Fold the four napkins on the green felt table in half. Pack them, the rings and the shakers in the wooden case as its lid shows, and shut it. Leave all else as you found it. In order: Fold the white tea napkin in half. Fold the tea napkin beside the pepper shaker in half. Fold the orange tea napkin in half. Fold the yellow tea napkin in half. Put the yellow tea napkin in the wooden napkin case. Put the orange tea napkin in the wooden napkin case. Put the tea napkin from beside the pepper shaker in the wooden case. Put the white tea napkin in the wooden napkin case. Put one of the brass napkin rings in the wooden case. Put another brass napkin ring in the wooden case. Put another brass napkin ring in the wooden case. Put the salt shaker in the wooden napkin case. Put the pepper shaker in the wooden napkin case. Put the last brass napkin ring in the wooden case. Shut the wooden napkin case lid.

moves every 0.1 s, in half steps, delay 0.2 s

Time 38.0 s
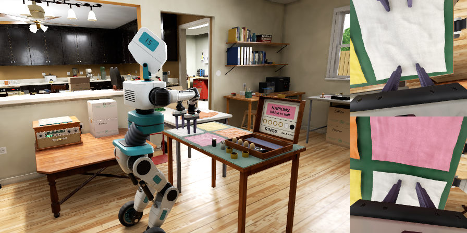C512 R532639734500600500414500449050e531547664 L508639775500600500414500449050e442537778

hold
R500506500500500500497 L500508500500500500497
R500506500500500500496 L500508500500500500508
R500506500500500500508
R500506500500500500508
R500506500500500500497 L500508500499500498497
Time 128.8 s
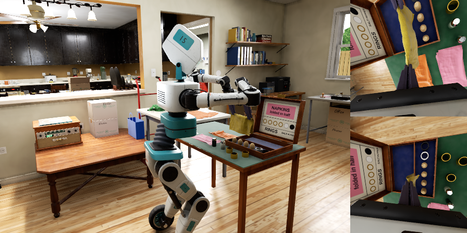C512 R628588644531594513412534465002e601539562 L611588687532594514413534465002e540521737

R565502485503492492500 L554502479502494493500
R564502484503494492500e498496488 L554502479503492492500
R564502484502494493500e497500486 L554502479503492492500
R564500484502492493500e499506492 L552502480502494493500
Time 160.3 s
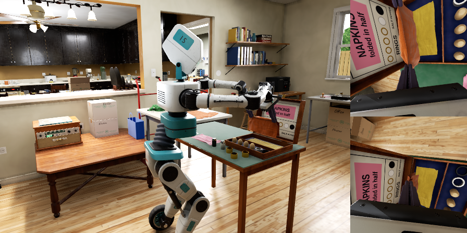C512 R668593640540588526425547454002e601544560 L642593681541588524425547454002e557532714

R539512489 L538512494
R535516497 L533516502
R528518506 L525520510
R524520512 L523522515
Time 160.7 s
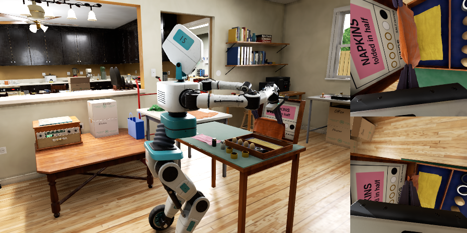C512 R677595637540588526425547454002e601545563 L651595679541588524425547454002e560534704

R521520511 L521522515
R516522507 L515524511
R510524505 L510522509
R508524503 L505522509
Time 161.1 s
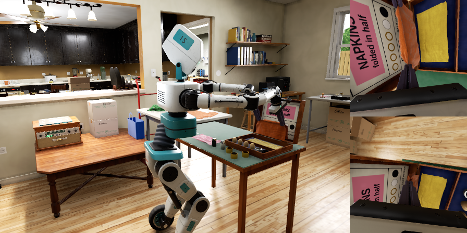C512 R682599640540588526425547454002e601546569 L656599681541588524425547454002e561537699

R506522504 L503524507
L502516506
hold
R500502500
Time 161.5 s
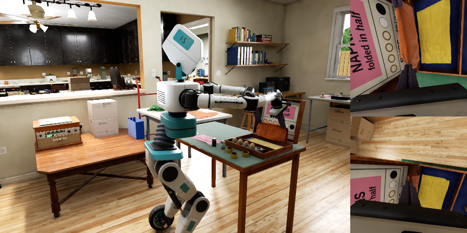C512 R683604640540588526425548454002e601549572 L657604682541588524425548454002e562540698

hold
hold
hold
hold
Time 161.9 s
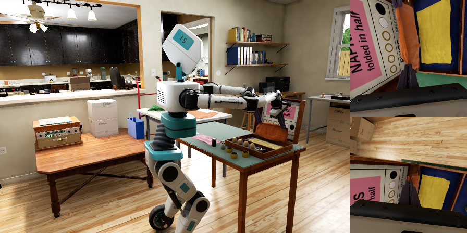C512 R683604640540588526425548454002e601549572 L657604682541588524425548454002e562540698

hold
R490514497 L493514498
R482526492498500501500 L484526493
R475524486 L476524488
R471514486 L471516486499500503500
R468510484 L470510484
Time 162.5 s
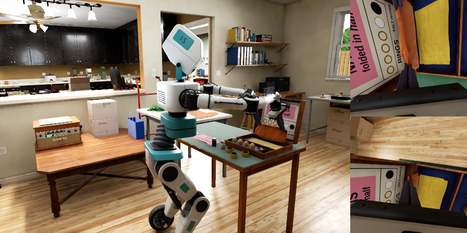C512 R681608639540588525425547454002e601550569 L655608681541588525425548454002e562541699

R472512483499500503500 L472510483
R475514484 L475514486
R478518487 L476518488
R478520487 L478520487499498503500
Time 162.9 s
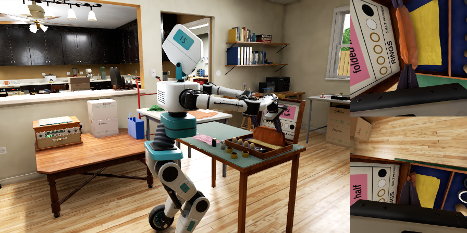C512 R675610635540588525425547454002e600552561 L649610677541588524425547454002e561541703

R478520487 L479520489
R480518486498500501500 L478520487
R480518488 L480518488
R482522488499500503500 L483522489
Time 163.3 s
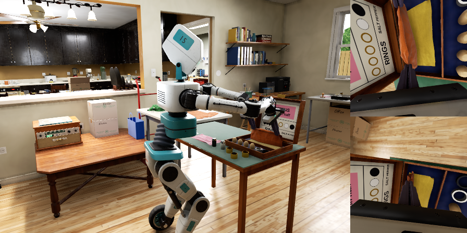C512 R670614633539589525425546454002e599554556 L644614674539589524425546453002e560542705

R483526489 L483526489499500503500
R483526489 L483526489
R483526489 L481526490
R483526489499500503500 L481526490
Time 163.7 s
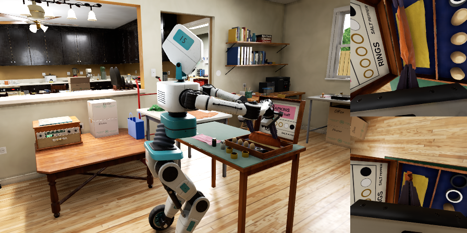C512 R666619630538589524424545453002e598556552 L640619672539589524424545453002e560544706

R485526489 L484526491501500502500
R483526489e495504487 L484526491499500503500
R483528489e494504485 L483526489
R484526491 L483526489
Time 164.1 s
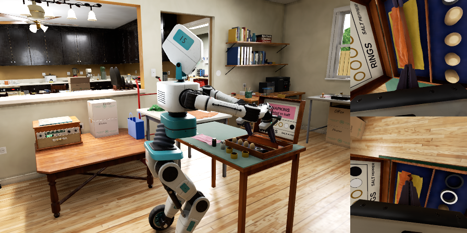C512 R662625628537590523423544453002e596558549 L637625669538589523424545453002e560547706

R483526489498500501500 L483526489
R483526489 L483526489
R486526491 L484526491499500503500
R491516493 L492516495
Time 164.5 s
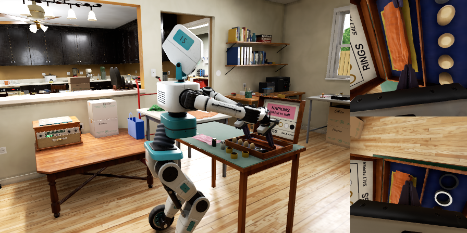C512 R658632625537590523423544453002e595560546 L632632667538590523424544453002e560550706

L497504499
hold
hold
R500500500500500500513 L500500500502500499513
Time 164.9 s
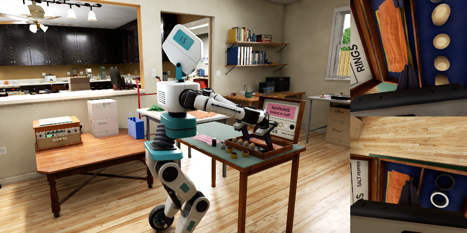C512 R657634624537590523423544453002e594561545 L631634666537590522423543453002e560551706

R500498500
L500498500500500500500
hold
hold
hold
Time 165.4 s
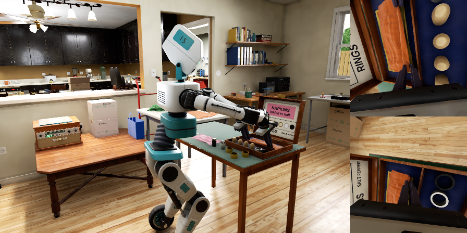C512 R657634624537590523423544453014e594561545 L631634666537590523423544453015e560551706

hold
R501498502
L500498500
R500498500
R499496498 L500496500
R497492497499500503500 L497492497
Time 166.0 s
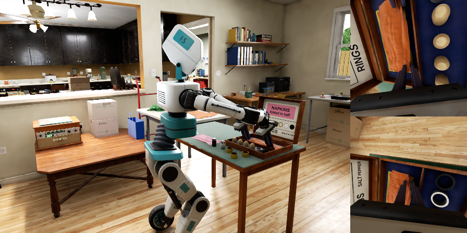C512 R657633625537590523423544453015e594561545 L631633666537590523423544453015e560551706

R494486496 L492486497499500503500
R492484497499500503500 L492484497
R492484495 L492484495499500503500
R492484495499500503500 L492484495
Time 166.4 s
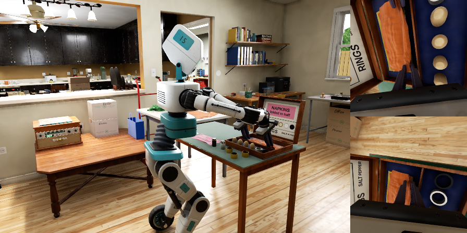C512 R656631624536590522423543453015e594560544 L630632666536590522423543453015e560550706

R490482495499500503500 L490482497499500503500
R484472502496500506500 L486472501496500506500
R480460510495500508500 L481460505495500508500
R478452515495500508500 L480452510495500508500
